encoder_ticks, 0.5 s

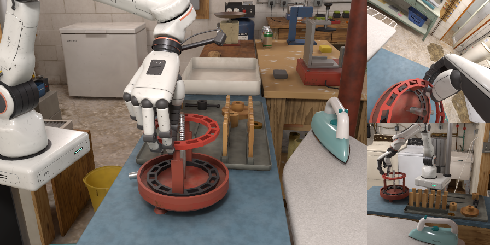R joints 2 17 89 -61 90 71, 632 -137 188, 2 6 -100, -1 -100 -6, 17, tips 20 45 177, 34 83 178, 9 83 177, -14 61 79, -31 60 72. Torso joints 510. Base. Camera 941 -816 538, -34 86 -38, 93 36 -2
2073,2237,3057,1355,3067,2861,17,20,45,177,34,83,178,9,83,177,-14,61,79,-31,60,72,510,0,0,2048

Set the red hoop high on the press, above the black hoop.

2074,2237,3059,1359,3063,2864,2,23,78,165,31,69,173,8,69,170,-14,62,79,-31,60,72,510,0,0,2048
